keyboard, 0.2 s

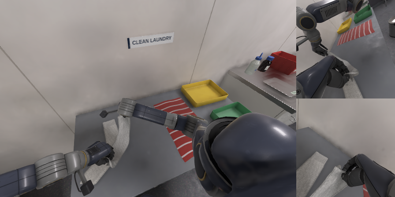R -139 568 435, -1 100 6, -33 -6 94, 0, tips 16 43 123, 21 58 125, 4 56 125, -12 52 122, -28 54 110. L -178 568 188, 4 100 5, -59 6 -81, 0, tips 16 -43 122, 21 -58 125, 4 -56 125, -12 -53 122, -27 -54 109. Base. Head -32 44. Camera 705, 0 70 71, 100 0 0

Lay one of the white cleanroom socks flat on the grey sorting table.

R> a33 f9 s4 k1 q3 L> a21 f9 s8 q3
